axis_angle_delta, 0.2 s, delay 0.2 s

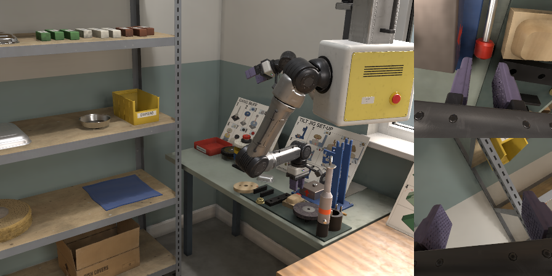R 527 201 503, 57 66 -49, -57 75 35, 94. L 272 74 52, 0 0 -100, -36 93 0, 30. Base. Camera -1289 994 888, 90 -28 -33, -29 -96 2

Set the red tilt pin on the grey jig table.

right position: 0.0 0.0 0.0
left position: 0.2 -0.1 -1.1
base: 0.0 0.0 0.0
